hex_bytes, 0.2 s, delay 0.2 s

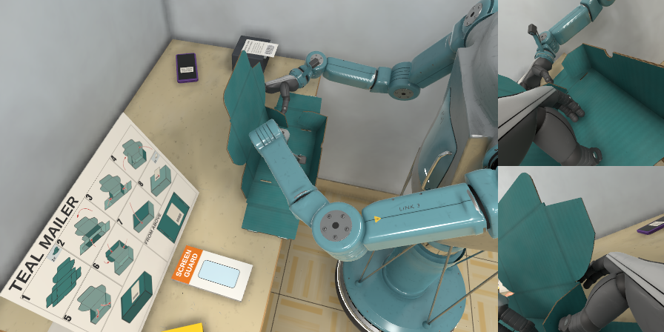R 62 794 827, -23 33 -92, -97 0 24, 61, tips 15 9 125, 21 84 125, 4 85 125. L 85 833 677, 0 100 1, -25 1 -97, 58, tips 15 -13 124, 21 -85 125, 4 -86 125. Base. Camera 1630, 0 79 62, 100 0 0

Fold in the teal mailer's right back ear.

8068018028008008005ED8127F87F3800800800800800800800800800800800800586800800800800800800800800800800800800
